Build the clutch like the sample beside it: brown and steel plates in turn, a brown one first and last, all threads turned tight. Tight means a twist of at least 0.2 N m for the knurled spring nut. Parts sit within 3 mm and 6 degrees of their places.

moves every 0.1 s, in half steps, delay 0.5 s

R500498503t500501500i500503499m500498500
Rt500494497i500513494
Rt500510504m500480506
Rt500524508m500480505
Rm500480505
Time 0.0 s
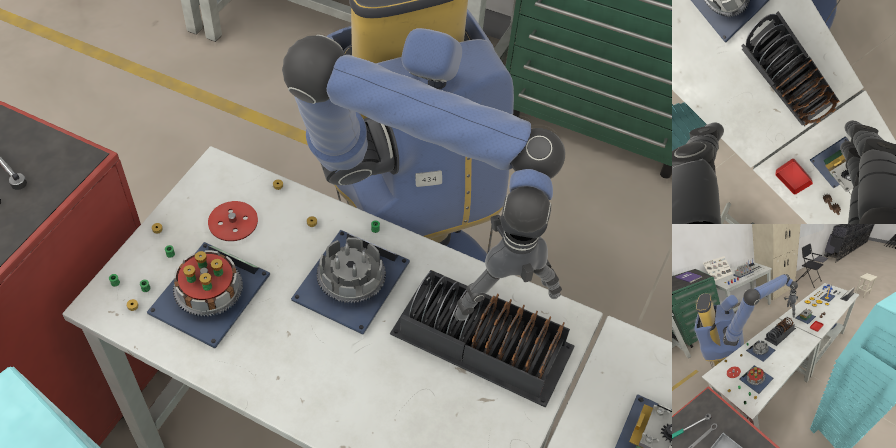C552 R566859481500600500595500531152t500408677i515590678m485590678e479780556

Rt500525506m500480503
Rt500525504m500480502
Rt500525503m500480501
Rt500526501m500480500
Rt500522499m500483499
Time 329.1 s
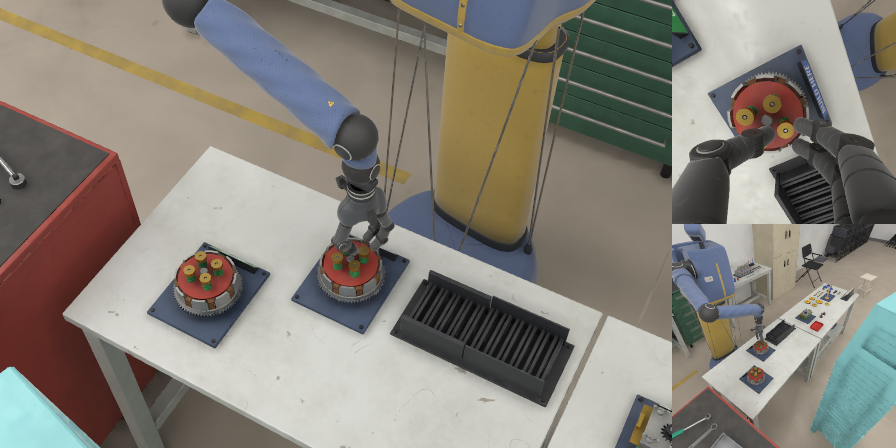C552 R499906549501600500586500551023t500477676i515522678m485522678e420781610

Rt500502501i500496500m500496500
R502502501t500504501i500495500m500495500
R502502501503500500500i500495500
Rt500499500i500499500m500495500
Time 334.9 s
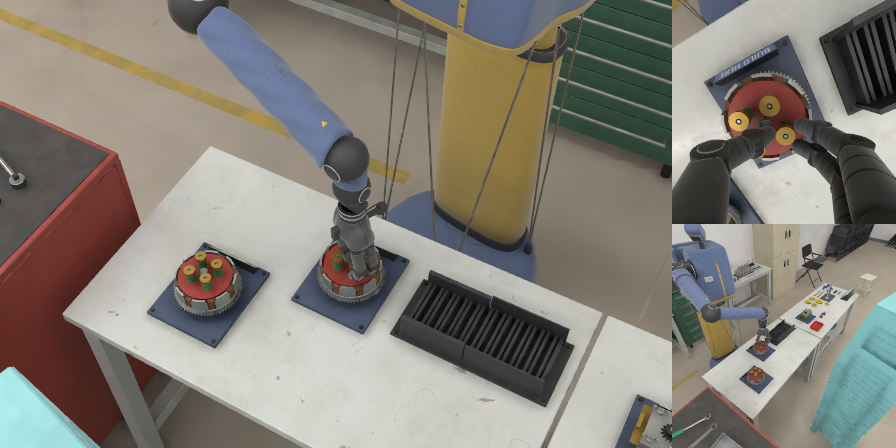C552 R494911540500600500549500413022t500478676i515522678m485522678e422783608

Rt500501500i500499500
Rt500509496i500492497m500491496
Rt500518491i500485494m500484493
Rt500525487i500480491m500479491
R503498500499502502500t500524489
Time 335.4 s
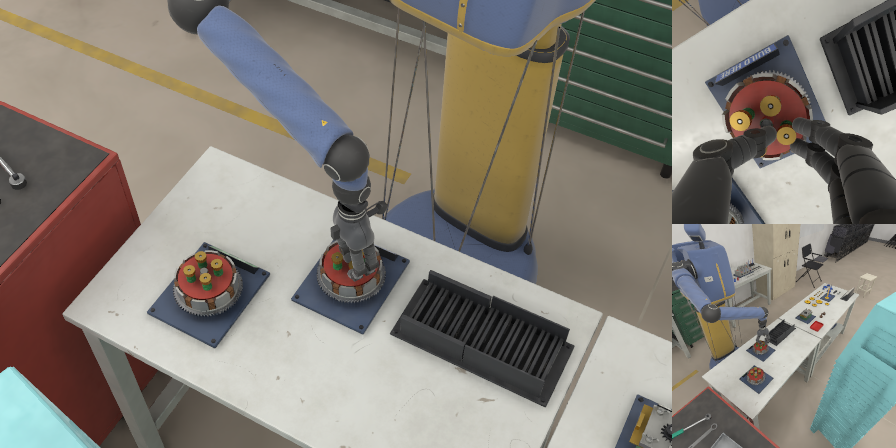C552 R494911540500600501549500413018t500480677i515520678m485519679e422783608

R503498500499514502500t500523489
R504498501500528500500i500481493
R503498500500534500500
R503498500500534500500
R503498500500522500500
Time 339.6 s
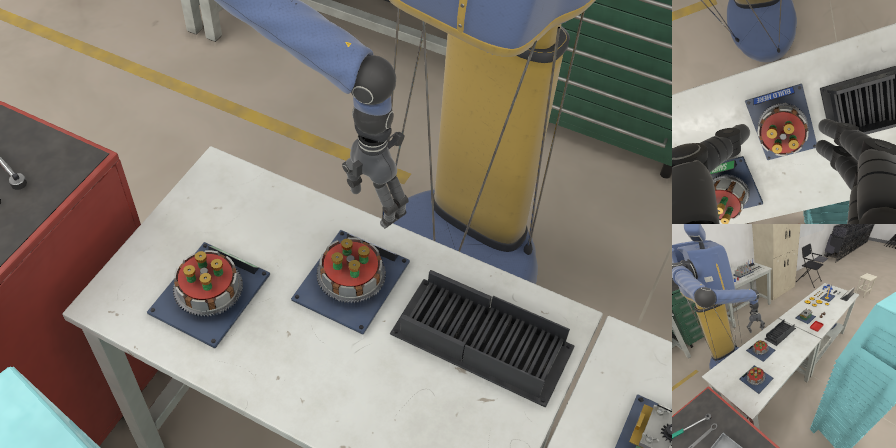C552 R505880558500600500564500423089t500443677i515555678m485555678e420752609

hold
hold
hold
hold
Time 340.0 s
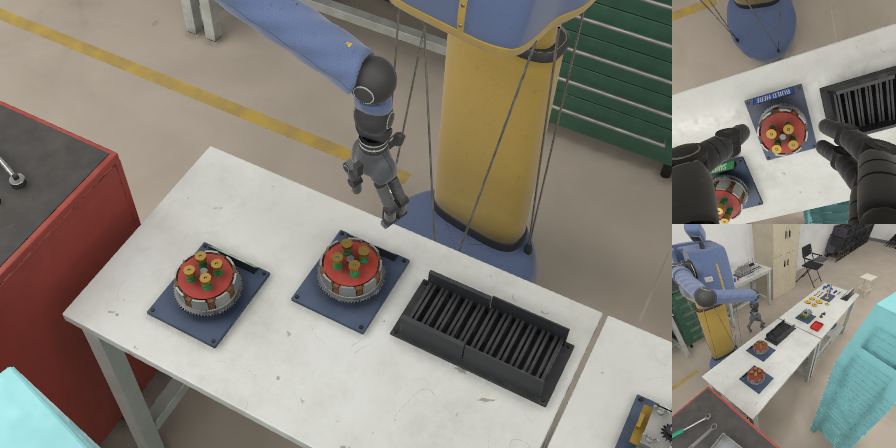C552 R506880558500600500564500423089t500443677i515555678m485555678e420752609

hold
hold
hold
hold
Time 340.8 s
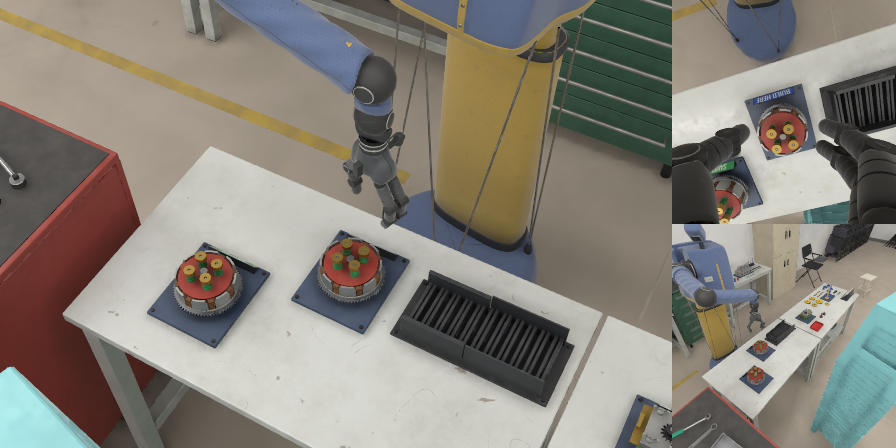C552 R506880558500600500564500423089t500443677i515555678m485555678e420752609

done
